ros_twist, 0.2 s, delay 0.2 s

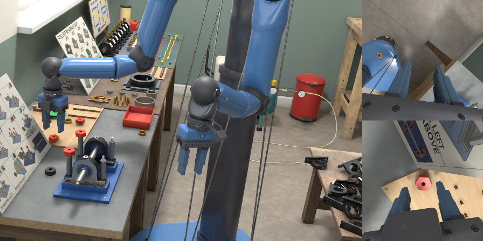R 463 -361 60, 0 1 -100, 45 -89 -1, 49. L 419 276 179, 14 2 -99, 94 -32 12, 40. Base. Camera 1267 1032 832, -66 -63 -41, -72 69 9

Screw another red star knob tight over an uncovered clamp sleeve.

right_twist: {linear: {x: 0.001, y: -0.002, z: -0.013}, angular: {x: 0.00, y: 0.00, z: 0.18}}
right_gripper: {position: 0.049}
left_twist: {linear: {x: 0.000, y: 0.000, z: 0.000}, angular: {x: 0.00, y: 0.00, z: 0.00}}
left_gripper: {position: 0.040}
cmd_vel: {linear: {x: 0.000, y: 0.000}, angular: {z: 0.00}}
